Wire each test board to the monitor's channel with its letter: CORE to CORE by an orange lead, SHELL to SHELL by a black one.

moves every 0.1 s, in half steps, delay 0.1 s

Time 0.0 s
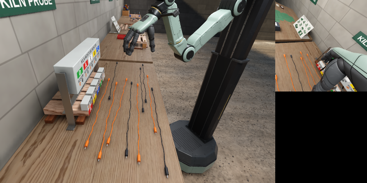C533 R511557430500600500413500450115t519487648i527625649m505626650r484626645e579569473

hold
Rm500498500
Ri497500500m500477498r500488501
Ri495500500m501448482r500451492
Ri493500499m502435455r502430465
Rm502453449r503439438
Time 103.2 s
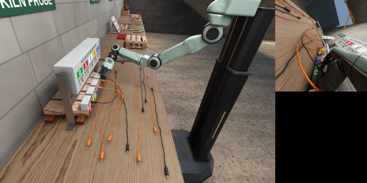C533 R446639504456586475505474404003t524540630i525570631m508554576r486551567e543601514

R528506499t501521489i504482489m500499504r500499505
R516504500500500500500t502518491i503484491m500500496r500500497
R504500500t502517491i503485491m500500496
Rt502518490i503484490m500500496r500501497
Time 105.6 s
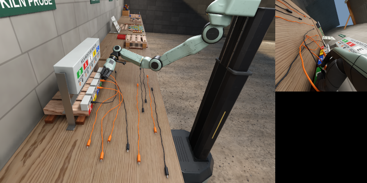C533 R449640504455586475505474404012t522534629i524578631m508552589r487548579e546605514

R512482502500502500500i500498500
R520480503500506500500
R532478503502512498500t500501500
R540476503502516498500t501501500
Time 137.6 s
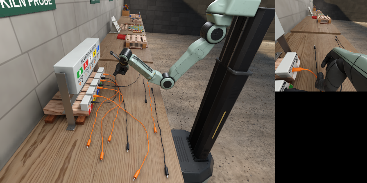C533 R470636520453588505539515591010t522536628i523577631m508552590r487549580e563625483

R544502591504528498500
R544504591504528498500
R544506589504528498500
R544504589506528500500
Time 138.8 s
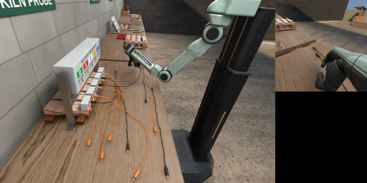C533 R502640581472588538587507549010t522536628i523577631m508552590r487549580e565623506

R554512585502532496500
R554512583502532496500
R554512581502532496500
R554514579502532496500
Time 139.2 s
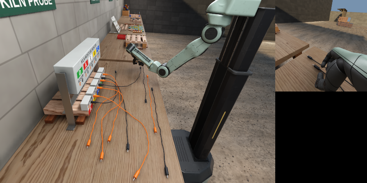C533 R515643601484588545596504527010t522536628i523577631m508552590r487549580e564619516

R548514571502530496500
R542510561502526496500
R531506543502518496500
R519504525502510498500
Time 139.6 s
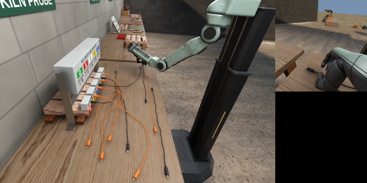C533 R526646616497588548600501505010t522536628i523577631m508552590r487549580e562612527

R508502510
hold
hold
hold
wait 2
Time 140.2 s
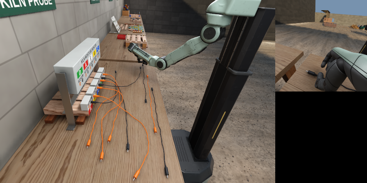C533 R527647618499587549600500503010t522536628i523577631m508552590r487549580e562610530

hold
R500508510500502500500
R499520522
R499532536500504500500
R501540542500504500500
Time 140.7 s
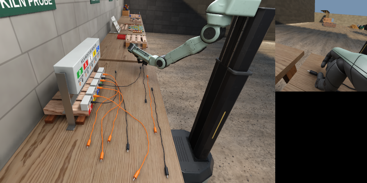C533 R527650622500587549600500501010t522536628i523577631m508552590r487549580e561608531

R499538532
R500532518500502500500i500498500
R500522506t500503500i501495500
R500514500
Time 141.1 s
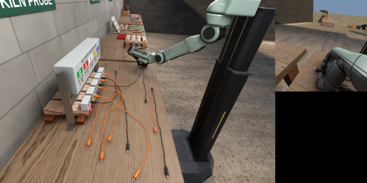C533 R527658628501587549600499499009t522536628i524576631m508552590r487549580e558601537

R500506500t500503500i501495500
R500504500t500502500i500495500
Rt500502500i500495500
Rt499502501i500495500
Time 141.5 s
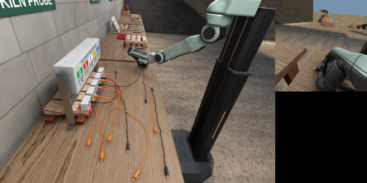C533 R527658628501587549600500499003t523539628i524570631m507552590r487549580e558600538

Rt500500499i501498499
Rt500506497i501494496m500500497r500500497
Rt501511494i502489493m501500496r500500496
Rt501512494i502489493
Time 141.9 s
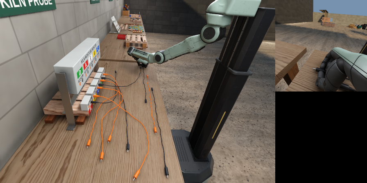C533 R527659628501587549600500499001t523540627i525568630m508552588r487549578e558600538

Rt501512495i502488494m500500496r500500497
R502498498t501512496i502490495m500500496r500500497
R500492498t501511497i502490496m500500496r500500497
R500480498500498500500t501509497i502492496m500500496r500500497
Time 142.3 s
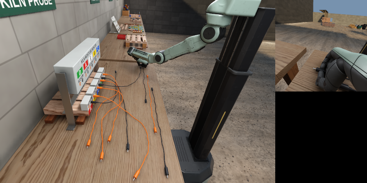C533 R527658628501587549600500499000t523541628i525567630m508553583r487549574e558600538

R498468492500496502500t500505498i501495498m500500496r500501497
R493460480498490502500t500503498i500496498m500500496r500501497
R489456466496486502500t500504498i500495498m500500497r500501497
R485460454496480502500t501506497i501494497m500501497r500501497
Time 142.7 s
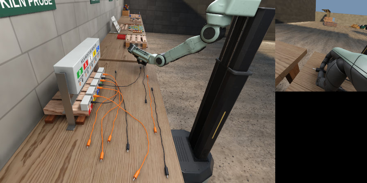C533 R526651624497588547600501505000t522540628i525567631m508553578r487550570e560605535

R481466445496476502500t501508497i501493496
R474470437496472504500i501492496m500501499r500502499
R468474431496468504500t502509496i502491495
R462478427494466504500
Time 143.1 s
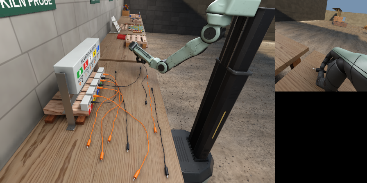C533 R520643612485589543597504524001t522541628i525567631m508554576r487551568e564614525

R456482427494466504500t501511495i502490495
R452486427494466504500
R450488427494466506500
R446490427494466506500
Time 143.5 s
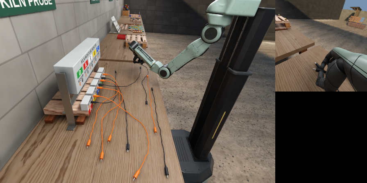C533 R510640595472590533587509548000t522541628i525567631m508554576r487552568e567621515

R444494428494466504500
R442496428492466506500
R440498428492466506500t502510496i502491496
R438498428494464506500t502509496i502492496
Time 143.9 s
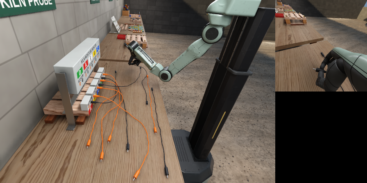C533 R497638578462590520571515569000t522541628i525567631m508554576r487552568e567624508

R436498426494464506500t502508497i501493497
R436500428494466506500t501509496i500492496
R436500428492466506500t501510496i500491495
R436500428492466506500t502511495i502490494
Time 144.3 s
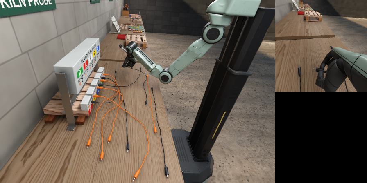C533 R482638561455589505550520584000t522541628i524567631m508554576r487552568e566624503

R436498428494466506500t502511495
R438498428494466506500
R438496428494466506500
R440498434494468506500
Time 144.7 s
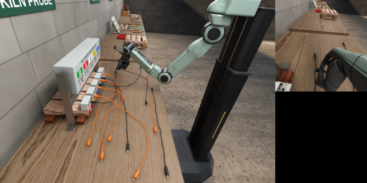C533 R468638544453588489526526593000t523541628i526567631m508554576r487552568e563624499

R443502444494472504500
R451504459496478504500
R459510475496486502500
R470512487498494502500
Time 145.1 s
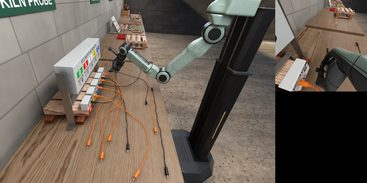C533 R456638532454586476507530595000t523541628i526567631m508554576r487552568e559621497

R480508497
R490506502t502509496i501491496
Rt501506497i500494497r500500499
Rt501505498i500495498
